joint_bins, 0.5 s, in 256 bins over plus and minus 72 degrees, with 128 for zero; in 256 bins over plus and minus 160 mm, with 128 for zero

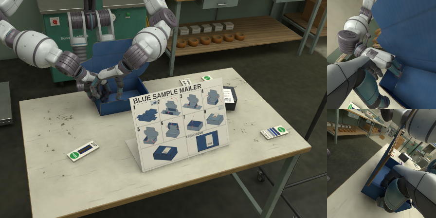R joints 62 44 -65 92 92 -60 -58, 636 -125 44, 1 2 -100, -2 100 2, 20, tips 21 40 152, 30 80 154, 6 81 154. L joints 68 11 -52 67 82 -86 -80, 718 -89 112, 6 -7 -100, 49 87 -3, 66, tips 21 -15 153, 30 -101 155, 6 -101 154. Torso joints 533. Base. Camera 1907 -371 1019, -71 33 -62, 37 93 8

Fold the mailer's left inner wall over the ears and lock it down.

128 128 128 128 128 128 128 6 129 135 126 128 123 127 129 125 127 128 128 128 128 128 128 128 143 128 128 128 128 128 128 128 128 128 128 128 128 128
